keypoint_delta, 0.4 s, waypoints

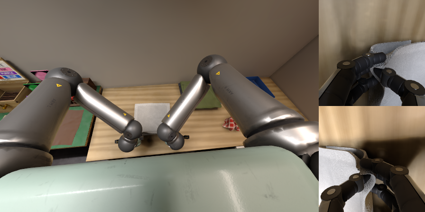R 61 684 201, -3 93 38, 8 38 -92, 2, tips 0 -11 144, 23 -9 141, 0 8 147, -23 -4 143. L -142 682 192, -3 93 37, -8 -37 92, 1, tips 0 12 142, 23 12 141, 0 -7 147, -23 6 143. Base. Head -5 58. Camera 1483, 0 85 53, 100 0 0

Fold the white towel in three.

R501509491501501495500498504t500523487i500498498m500482492r500494497 L501508491500501496499498504t500481489i500502499m500516492r500507497 B500500500
